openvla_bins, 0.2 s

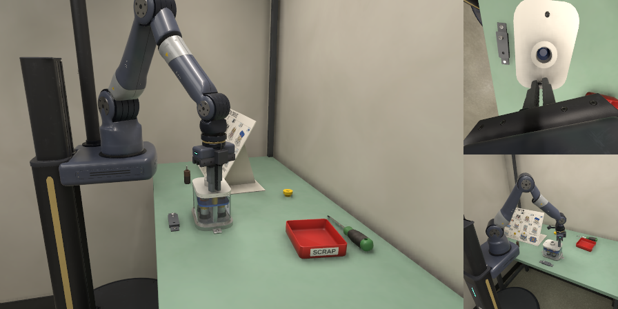R -48 90 919, 0 96 27, 81 -16 57, 10. Base. Camera 1276, 0 -96 -27

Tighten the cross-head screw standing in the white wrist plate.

128 128 128 127 197 147 0 128 128 128
